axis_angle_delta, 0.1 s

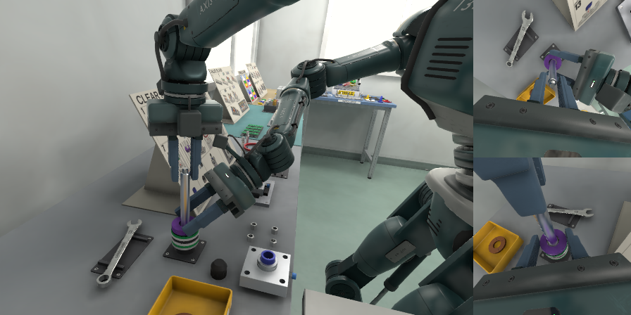R 531 207 848, 68 49 -55, 59 -81 1, 47. L 534 208 943, 0 1 -100, -85 -53 -1, 22. Base. Camera 376 608 1143, 16 -92 -37, -98 -20 7

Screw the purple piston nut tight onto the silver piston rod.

right position: 0.0 0.0 -0.1; rotation: -0.22 0.98 -0.01 0.3; gripper: 3.7
left position: 0.0 0.0 -0.1; rotation: -0.01 -0.52 0.86 0.8; gripper: 2.6
base: 0.0 0.0 0.0
